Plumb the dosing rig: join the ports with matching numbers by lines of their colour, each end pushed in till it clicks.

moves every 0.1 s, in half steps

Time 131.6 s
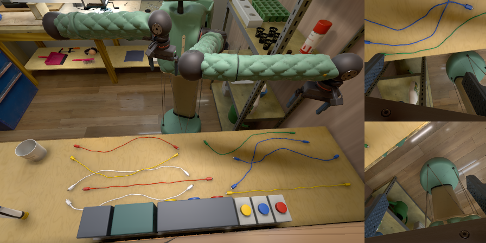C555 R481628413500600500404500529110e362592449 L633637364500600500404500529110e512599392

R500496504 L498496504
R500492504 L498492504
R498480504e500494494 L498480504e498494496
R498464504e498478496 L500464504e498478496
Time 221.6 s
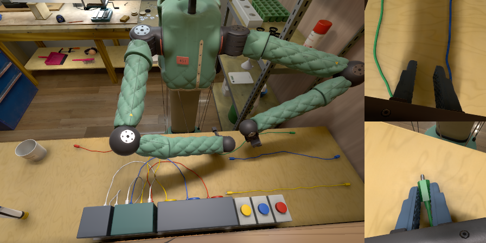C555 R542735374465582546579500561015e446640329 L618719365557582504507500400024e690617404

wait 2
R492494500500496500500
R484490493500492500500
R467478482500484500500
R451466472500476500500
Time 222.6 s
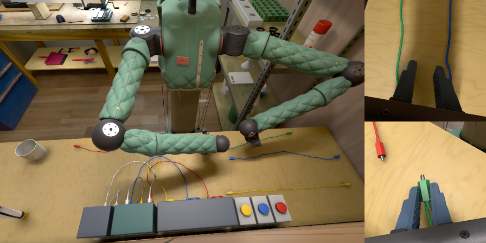C555 R526724364456582536563500578015e433626328 L618719365557582504507500400024e690617404

R404440447500470500500e436434507 L494498502
R400450449500470502500e435440511 L488498501500498500500
R396464455498468502500 L472498501500496500500
R388476457500466500500 L456496500500494500500
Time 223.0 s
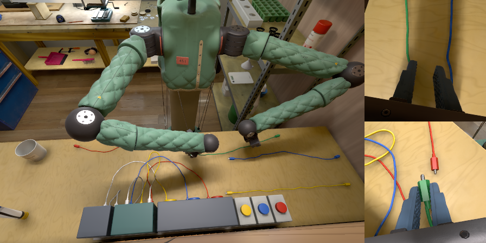C555 R506713353449582526545500589015e417613331 L616719365557582504508500400024e689617402

R384490464500464500500 L442498501500494498500
R382496464500464502500 L432498501500494500500
R383496466498464502500e422468530 L428498501500494500500
R383496468500464500500e420468536 L430498501500494500500
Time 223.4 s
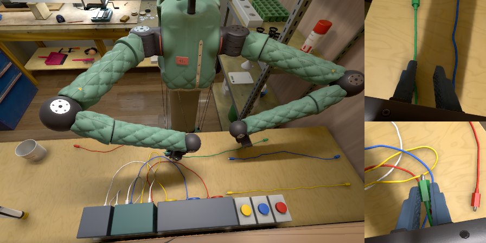C555 R480712344444582511518500598015e399607338 L603720365557582507513500401024e681620390

R385496469500464500500 L432498501500494500500
R385498469500464500500 L430498501500494500500
R383498468498464500500 L430498501500494500500e443512435
R383498468498466500500 L430498499500494500500
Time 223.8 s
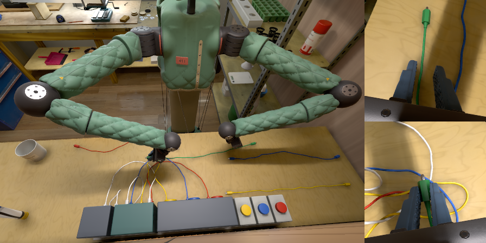C555 R456712337443582496492500600015e379601348 L589720365557582510517500401024e670623377

R385498469500466500500e392508573 L430498499500494500500
R389498469500466500500e386536585 L432500501500494500500
R393498471500466502500e388542591 L436498501500494500500
R405498473498466502500e402538589 L442498501500494500500
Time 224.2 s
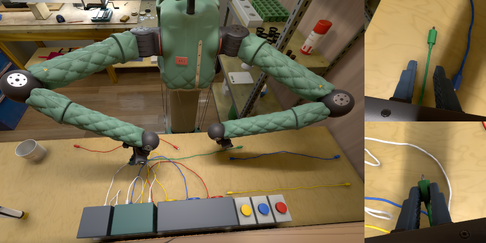C555 R433712330446582483469500595015e356605366 L575720364556582512521500402024e659626366

R429496481498470500500e428534575 L456498500
R451498488500476500500e449524556 L472500501500496502500
R474496493500484502500e473520531 L488500501
R490494496500490502500e485514515 L496500502
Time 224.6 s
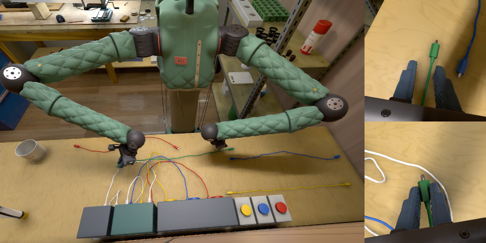C555 R422712327449582474454500589015e343610380 L568720364556582514524500403024e654627362

R498496500e496514504
Re500508498 L500498502
hold
hold
